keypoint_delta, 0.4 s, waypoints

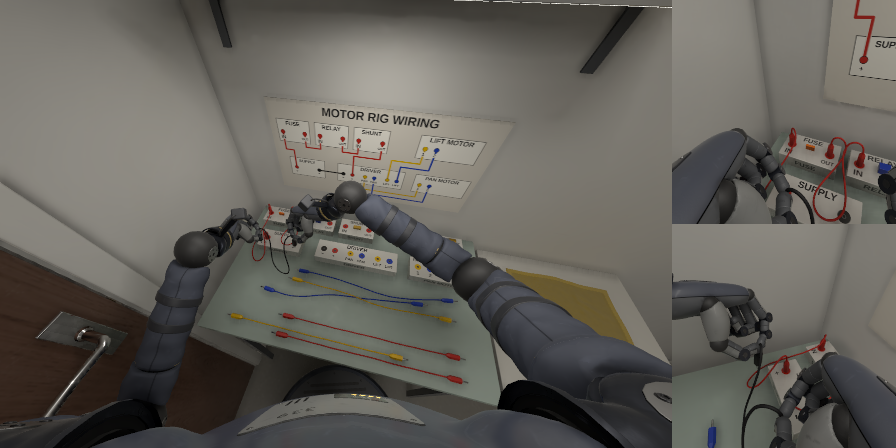R -117 513 357, -38 85 -37, -62 6 78, 0, tips 18 38 107, 19 52 108, 7 44 69, -10 41 62, -21 40 56. L -220 522 389, 46 83 30, 48 4 -87, 0, tips 17 -40 107, 20 -52 108, 7 -45 62, -10 -43 56, -22 -42 51. Base. Camera 677, 0 78 63, 100 0 0

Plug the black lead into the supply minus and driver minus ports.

R552547541486486487478484492t501505497i501495497m500500500r500500499l500500500 L547540529516488505510489512t502488492i502511493m500500501r500500501l500500500 B500500500
